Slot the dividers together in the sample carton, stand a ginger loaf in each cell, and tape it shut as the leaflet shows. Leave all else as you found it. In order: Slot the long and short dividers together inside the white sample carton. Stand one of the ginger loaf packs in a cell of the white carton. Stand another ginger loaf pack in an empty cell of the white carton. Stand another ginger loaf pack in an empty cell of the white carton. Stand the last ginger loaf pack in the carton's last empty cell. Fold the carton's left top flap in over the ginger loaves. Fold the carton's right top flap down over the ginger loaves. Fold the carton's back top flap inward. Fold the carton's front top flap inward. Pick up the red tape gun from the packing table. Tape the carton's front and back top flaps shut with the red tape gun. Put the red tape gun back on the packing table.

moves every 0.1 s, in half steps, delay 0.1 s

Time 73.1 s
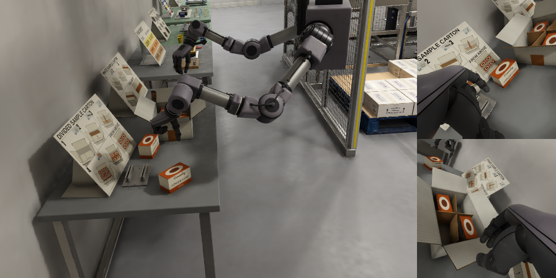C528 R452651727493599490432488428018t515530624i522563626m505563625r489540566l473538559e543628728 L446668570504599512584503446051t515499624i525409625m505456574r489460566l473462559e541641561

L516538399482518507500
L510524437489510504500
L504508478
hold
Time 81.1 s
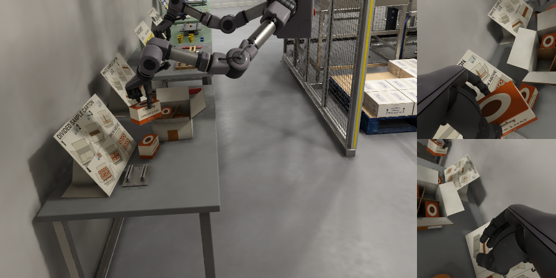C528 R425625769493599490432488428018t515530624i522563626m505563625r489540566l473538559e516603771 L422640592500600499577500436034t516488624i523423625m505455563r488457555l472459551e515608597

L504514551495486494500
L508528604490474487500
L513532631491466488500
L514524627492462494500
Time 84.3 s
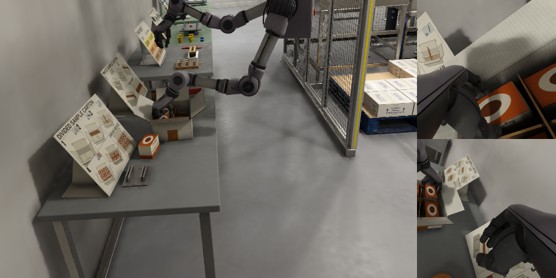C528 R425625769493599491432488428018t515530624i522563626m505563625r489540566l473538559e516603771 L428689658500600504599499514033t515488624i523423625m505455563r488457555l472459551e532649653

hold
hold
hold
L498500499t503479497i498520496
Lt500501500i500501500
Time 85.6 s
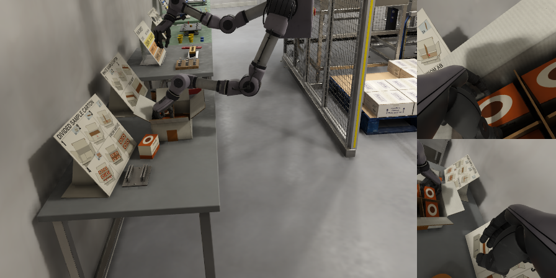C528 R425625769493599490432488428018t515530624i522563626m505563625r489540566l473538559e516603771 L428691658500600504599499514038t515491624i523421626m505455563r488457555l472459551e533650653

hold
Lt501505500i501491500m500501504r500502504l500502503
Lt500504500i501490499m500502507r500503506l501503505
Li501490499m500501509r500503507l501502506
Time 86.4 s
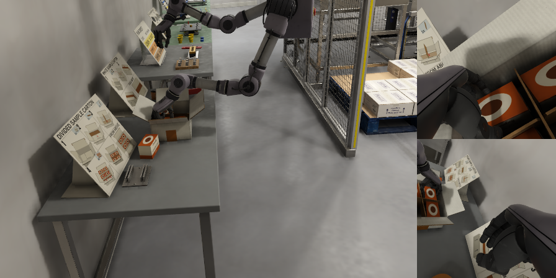C528 R425625769493599490432488428018t515530624i522563626m505563625r489540566l473538559e516603771 L428691658501600504599499514040t515490624i524415625m505456573r489460565l473462559e533650653

hold
hold
L497484500
L497466500t500503499
L497448500i501496499
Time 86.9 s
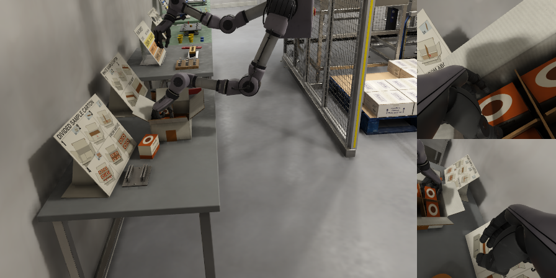C528 R425625769493599490432488428018t515530624i522563626m505563625r489540566l473538559e516603771 L428689658501600504599499514042t515491625i524412626m505457574r489460566l473462559e532649653

L498442499t500501499i500498499
L500462500t500498500i500503500
L502488501i499507500
Li499507501
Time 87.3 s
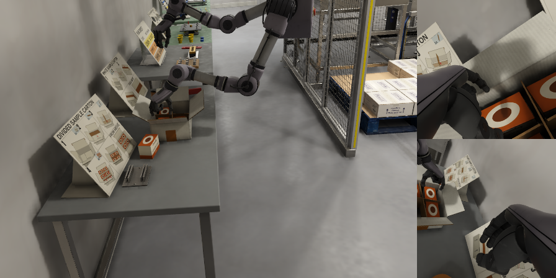C528 R424625769493599490432488428018t515530624i522563626m505563625r489540566l473538559e516603771 L428679658500600504599499514044t515492624i524411625m505457574r489460566l473462559e531649653

hold
hold
L500450497t500503500i500497500
L497404490t500506500i501493500
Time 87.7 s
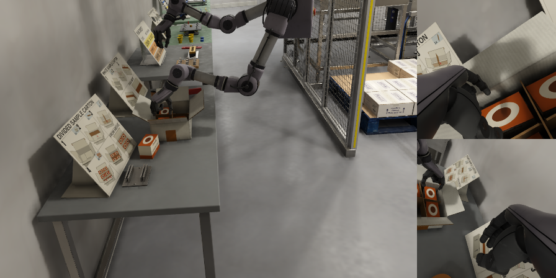C528 R425625769493599490432488428018t515530624i522563626m505563625r489540566l473538559e516603771 L428679658501600504599499514040t515491624i524416626m505457574r489460566l473462559e531649653

L487402465500502500500t500507500i501493500
L480430434498504499500
L473450407498506499500
L468464390500508500500
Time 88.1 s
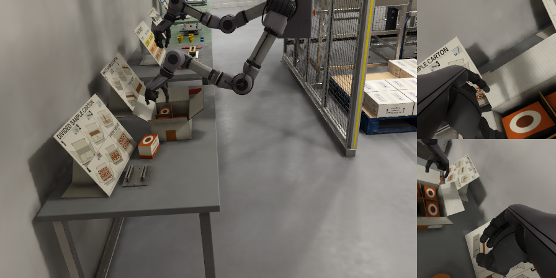C528 R425625769493599490432488428018t515530624i522563626m505563625r489540566l473538559e516603771 L425660648500600503599499512050t515498624i524409626m505457574r489460566l473462559e524645645

L466472386500508500500
L466476386499508502500
L470488401499508502500
L476504419499510502500
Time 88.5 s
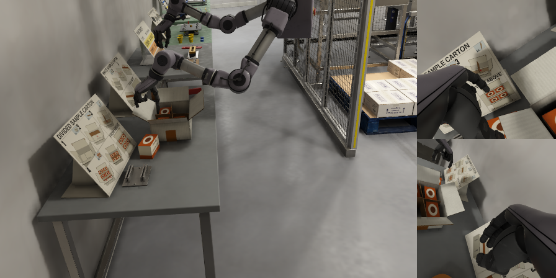C528 R424625769493599490432488428018t515530624i522563626m505563625r489540566l473538559e516603771 L418655623501600502600499506050t515498624i524409626m505457574r489460566l473462559e519635623

L483534447499512502500
L489566474499512502500
L498594503496512502500
L503604520496512502500
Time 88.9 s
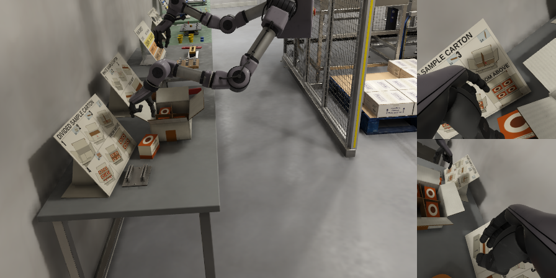C528 R424625769493599490432488428018t515530624i522563626m505563625r489540566l473538559e516603771 L414664613500600502600500497050t515498624i524409626m505457574r489460566l473462559e518630617

L504572521499510502500
L501524508
hold
hold
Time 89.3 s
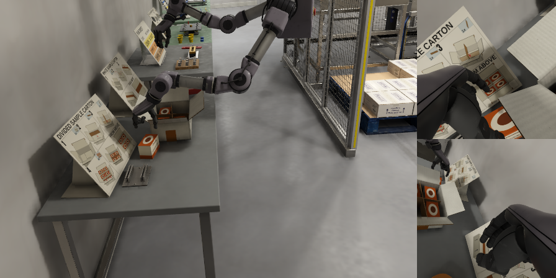C528 R424625769493599490432488428018t515530624i522563626m505563625r489540566l473538559e516603771 L414676616500600501600500491050t515498624i524409626m505457574r489460566l473462559e519634621

L502528501498498499500
L502556501
L502562501
L501554498500498500500
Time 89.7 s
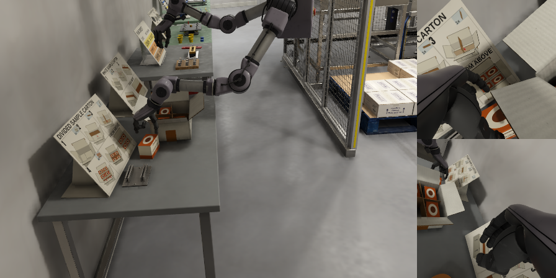C528 R425625769493599491432488428018t515530624i522563626m505563625r489540566l473538559e516603771 L415684616500600500600500492050t515498624i524409626m505457574r489460566l473462559e519635623

L498546499
L499536502
L500520500
hold
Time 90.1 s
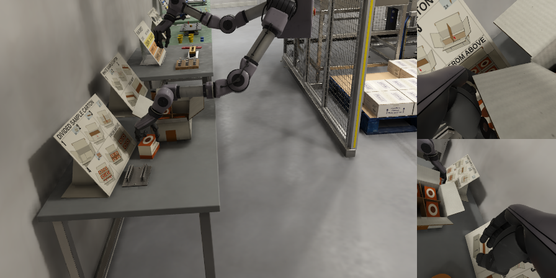C528 R424625769493599491432488428018t515530624i522563626m505563625r489540566l473538559e516603771 L415693616501600500600499493050t515498624i524409626m505457574r489460566l473462559e518636626

hold
hold
Lt500498500
Lt500495500i500504500
hold
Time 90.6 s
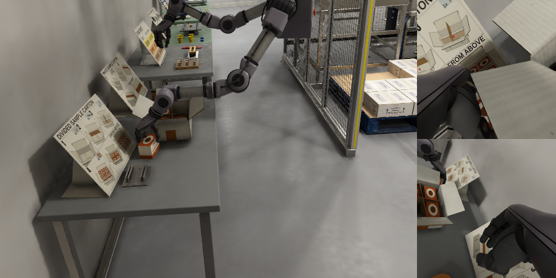C528 R425625769493599490432488428018t515530624i522563626m505563625r489540566l473538559e516603771 L415693616500600500600500493049t515497624i524409626m505457574r489460566l473462559e518636627

Lt500495500
Lt500495500i500504500
Li500504500
Lt500496500i500504500
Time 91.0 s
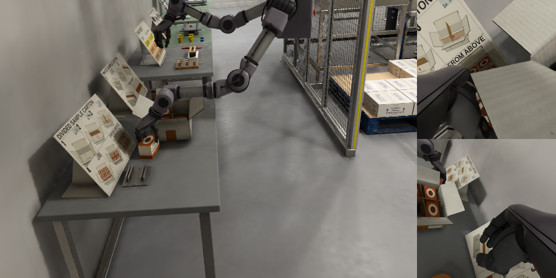C528 R425625769493599490432488428018t515530624i522563626m505563625r489540566l473538559e516603771 L415693616500600500600500493041t515491624i524414626m505457574r489460566l473462559e518636627

Lt500497500i500504500
Li500504500
Lt500502500i500505500
Lt500501500i500500499
Lt501486499i499513498m500500499r500500499l500500499
Lt502471495i498527494m500500497r500500497l500500497
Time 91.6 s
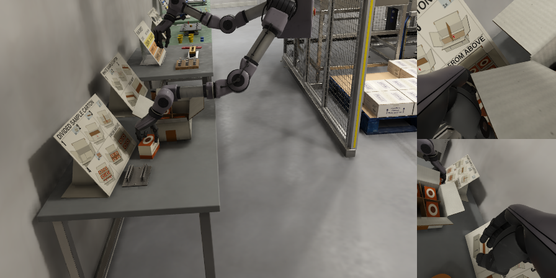C528 R424625769493599490432488428018t515530624i522563626m505563625r489540566l473538559e516603771 L415693616500600500600500493038t515491624i524419626m505457574r489460566l473462559e518636627

Lt503461491i497537489
L500500500m500500497r500500497
Lt505460489i497538487m500500497r500500497l500500498
Li497537487m500500497l500500498
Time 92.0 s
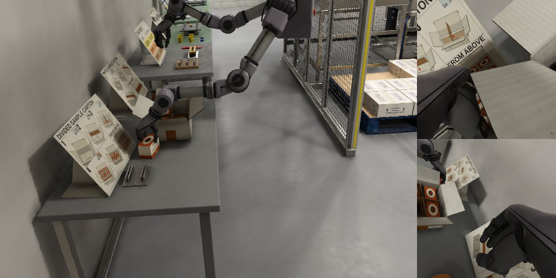C528 R425625769493599490432488428018t515530624i522563626m505563625r489540566l473538559e516603771 L415693616500600500600500493033t513487624i523422625m505457571r489460563l473462556e518636627

Lm500500497r500500497l500500498
Lm500500497r500499497l500499498
L498498499
L491482496t508461489m500500497r500499498l500499498
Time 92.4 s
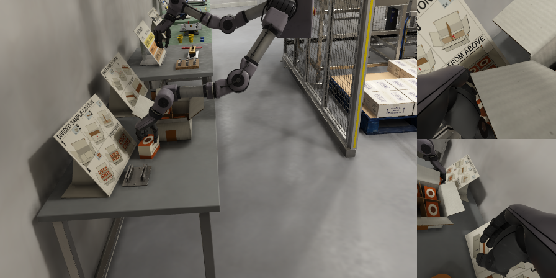C528 R425625769493599490432488428018t515530624i522563626m505563625r489540566l473538559e516603771 L415693616500600500600500493032t512487624i523422625m505456567r489460559l473462554e518636627

L478466489
L455464476
L441464468m500499498r500499499l500499499
L451446475
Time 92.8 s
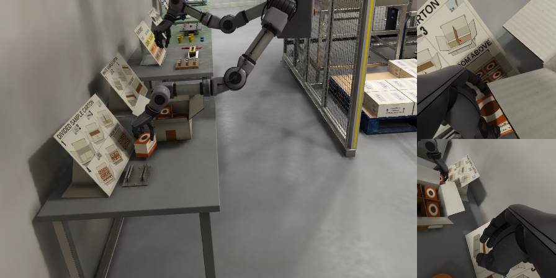C528 R425625769493599491432488428018t515530624i522563626m505563625r489540566l473538559e516603771 L410689613500600500600500493032t513487624i523422625m505456565r488459557l473461552e512631627

L469420484
L489402492
L497392498
L500390503
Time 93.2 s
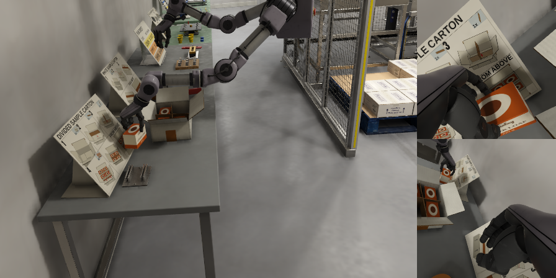C528 R425625769493599490432488428018t515530624i522563626m505563625r489540566l473538559e516603771 L403673610500600500600500493033t513487624i523422625m505455563r488458556l472460551e505624626

L506396515500498500500
L522426537500496500500
L537454564501494498500
L548480585501492498500
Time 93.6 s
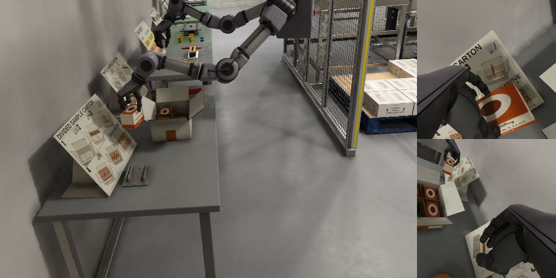C528 R424625769493599490432488428018t515530624i522563626m505563625r489540566l473538559e516603771 L405652613500600499600500495033t513487624i523422625m505455563r488458556l472460551e507623622

L554492594501490498500t508460489r500499499
L558498599501488498500
L558500602501488498500
L558502602501490498500
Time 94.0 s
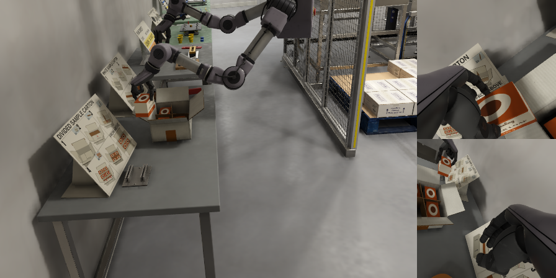C528 R425625769493599490432488428018t515530624i522563626m505563625r489540566l473538559e516602771 L416649632500600499600500502033t514487625i523422625m505455563r488457556l472460551e514634630

L558502602501490498500
L556508595501490498500
L550518589500490500500
L537546566498492499500
